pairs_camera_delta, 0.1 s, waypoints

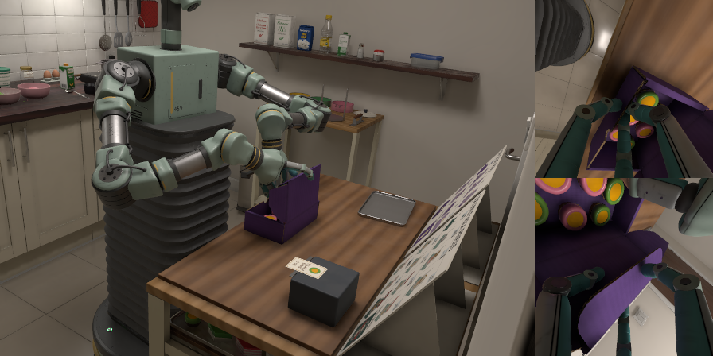R 85 7 1267, 75 35 56, 41 -91 3, 63, tips 0 -40 147, 37 14 146, -34 19 147. L 23 59 1412, 6 96 27, 90 -17 39, 0, tips 0 6 146, 9 -6 146, -6 -3 146. Base. Camera 1454, 8 -93 -37

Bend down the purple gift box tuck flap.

R: position x=-1 y=-15 z=-5 rotation rx=-0.2 ry=-0.1 rz=+0.3 grip=-3 thumb thumb_x=+0 thumb_y=-1 thumb_z=+1 index index_x=-5 index_y=-4 index_z=-1 middle middle_x=+0 middle_y=+0 middle_z=+0 | L: position x=+1 y=+0 z=+0 rotation rx=-0.1 ry=+0.6 rz=+0.2 grip=+6 thumb thumb_x=+0 thumb_y=-14 thumb_z=-8 index index_x=-17 index_y=+11 index_z=-12 middle middle_x=+18 middle_y=+10 middle_z=-13 | base forward=+0 left=+0 turn_left=+0.0
